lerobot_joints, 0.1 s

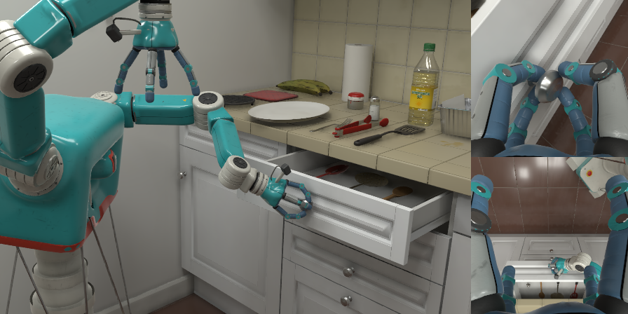R joints 169 78 -118 89 140 -116 -49, 341 -318 1166, 0 0 -100, 0 100 0, 126, tips 0 -73 123, 72 0 123, 0 72 123, -72 0 123. L joints 99 26 -97 84 -153 72 36, 669 38 795, 90 5 -43, 19 -94 29, 22, tips 0 21 122, 15 0 120, 0 -15 120, -21 0 122. Torso joints 254. Camera 523 -1318 1347, -3 95 -30, 100 4 2
{"right_j1.pos": 168.6, "right_j2.pos": 78.0, "right_j3.pos": -117.8, "right_j4.pos": 88.8, "right_j5.pos": 139.6, "right_j6.pos": -115.7, "right_j7.pos": -48.8, "right_grip.pos": 100, "right_thumb_x.pos": 0.0, "right_thumb_y.pos": -72.6, "right_thumb_z.pos": 123.2, "right_index_x.pos": 72.4, "right_index_y.pos": 0.0, "right_index_z.pos": 123.3, "right_middle_x.pos": 0.0, "right_middle_y.pos": 72.4, "right_middle_z.pos": 123.3, "right_ring_x.pos": -72.4, "right_ring_y.pos": 0.0, "right_ring_z.pos": 123.3, "left_j1.pos": 99.3, "left_j2.pos": 26.2, "left_j3.pos": -96.5, "left_j4.pos": 84.5, "left_j5.pos": -153.2, "left_j6.pos": 71.6, "left_j7.pos": 35.8, "left_grip.pos": 18, "left_thumb_x.pos": 0.0, "left_thumb_y.pos": 21.1, "left_thumb_z.pos": 121.6, "left_index_x.pos": 14.6, "left_index_y.pos": 0.0, "left_index_z.pos": 120.0, "left_middle_x.pos": 0.0, "left_middle_y.pos": -14.5, "left_middle_z.pos": 120.1, "left_ring_x.pos": -20.8, "left_ring_y.pos": 0.0, "left_ring_z.pos": 122.1, "t1.pos": 254.5}

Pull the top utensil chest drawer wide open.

{"right_j1.pos": 168.8, "right_j2.pos": 78.1, "right_j3.pos": -117.8, "right_j4.pos": 89.0, "right_j5.pos": 139.6, "right_j6.pos": -115.7, "right_j7.pos": -48.7, "right_grip.pos": 100, "right_thumb_x.pos": 0.0, "right_thumb_y.pos": -72.5, "right_thumb_z.pos": 123.2, "right_index_x.pos": 72.3, "right_index_y.pos": 0.0, "right_index_z.pos": 123.3, "right_middle_x.pos": 0.0, "right_middle_y.pos": 72.3, "right_middle_z.pos": 123.3, "right_ring_x.pos": -72.3, "right_ring_y.pos": 0.0, "right_ring_z.pos": 123.3, "left_j1.pos": 100.1, "left_j2.pos": 24.0, "left_j3.pos": -94.5, "left_j4.pos": 90.6, "left_j5.pos": -152.8, "left_j6.pos": 74.7, "left_j7.pos": 37.6, "left_grip.pos": 6, "left_thumb_x.pos": 0.0, "left_thumb_y.pos": 11.4, "left_thumb_z.pos": 116.8, "left_index_x.pos": 6.6, "left_index_y.pos": 1.0, "left_index_z.pos": 116.0, "left_middle_x.pos": -1.0, "left_middle_y.pos": -5.7, "left_middle_z.pos": 115.5, "left_ring_x.pos": -2.8, "left_ring_y.pos": 1.0, "left_ring_z.pos": 113.1, "t1.pos": 254.7}
